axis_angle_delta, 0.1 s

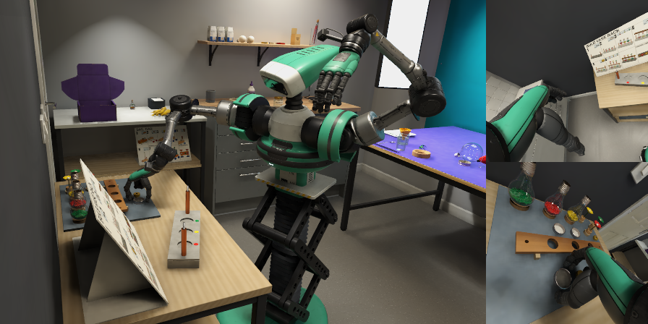R 472 -384 26, -1 -1 -100, 44 -90 0, 53, tips 15 13 124, 24 80 125, 6 81 125, -10 40 66, -21 39 60. L 370 304 485, 0 0 -100, -100 0 0, 96, tips 15 12 123, 21 -106 124, 4 -106 125, -13 -107 122, -28 -104 102. Base. Camera 1292 763 656, -74 -59 -32, -63 77 5

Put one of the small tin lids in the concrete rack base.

right position: 0.0 0.0 0.0; gripper: 4.6; thumb: 0.0 0.6 0.0; index: 0.0 -0.6 0.0; middle: 0.0 -0.5 0.0; ring: 0.0 0.0 0.0; little: 0.1 0.0 0.0
left position: 0.0 0.0 0.0
